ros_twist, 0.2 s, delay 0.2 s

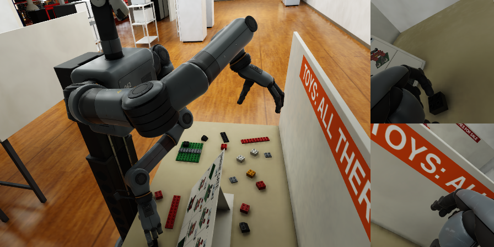R 537 50 1238, 0 0 -100, 100 0 0, 96, tips 17 -13 122, 29 106 123, 6 107 125, -18 107 121. L 218 -254 800, -1 0 -100, -73 68 1, 26, tips 17 -17 107, 27 -76 110, 6 -44 75, -13 -41 67. Base. Camera 590 -631 1606, -36 76 -55, 92 37 -9

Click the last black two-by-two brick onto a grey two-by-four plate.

right_twist: {linear: {x: 0.000, y: 0.000, z: 0.000}, angular: {x: 0.00, y: 0.00, z: 0.00}}
right_gripper: {position: 0.096}
right_thumb: {thumb_x: 0.000, thumb_y: 0.000, thumb_z: 0.000}
right_index: {index_x: 0.000, index_y: 0.000, index_z: 0.000}
right_middle: {middle_x: 0.000, middle_y: 0.000, middle_z: 0.000}
right_ring: {ring_x: 0.000, ring_y: 0.000, ring_z: 0.000}
left_twist: {linear: {x: 0.050, y: -0.038, z: -0.030}, angular: {x: 0.00, y: -0.01, z: 0.05}}
left_gripper: {position: 0.027}
left_thumb: {thumb_x: 0.000, thumb_y: 0.000, thumb_z: 0.000}
left_index: {index_x: 0.000, index_y: 0.000, index_z: 0.000}
left_middle: {middle_x: 0.000, middle_y: 0.000, middle_z: 0.000}
left_ring: {ring_x: 0.000, ring_y: 0.000, ring_z: 0.000}
cmd_vel: {linear: {x: 0.000, y: 0.000}, angular: {z: 0.00}}
